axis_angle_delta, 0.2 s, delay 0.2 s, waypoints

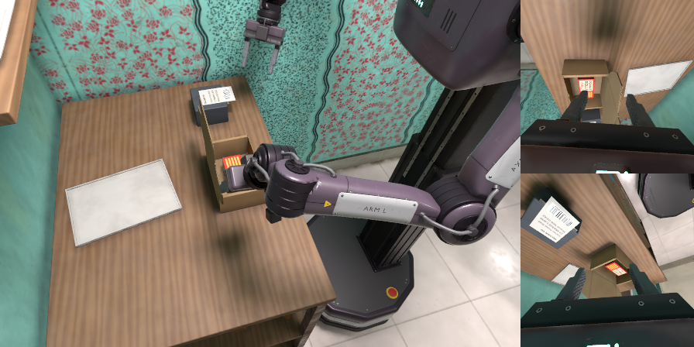R 347 -372 1029, 33 39 -86, -83 56 -6, 72. L 509 34 1016, 22 -45 -86, 97 4 22, 64. Base. Camera 617 499 1684, -20 -58 -79, -96 28 3

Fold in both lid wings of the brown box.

right position: 8.1 2.5 -0.9; rotation: 0.09 -0.31 0.95 17.5; gripper: 6.6
left position: 0.7 -0.2 -0.2; rotation: 0.16 -0.08 -0.98 2.5; gripper: 6.3
base: 0.0 0.0 -0.1
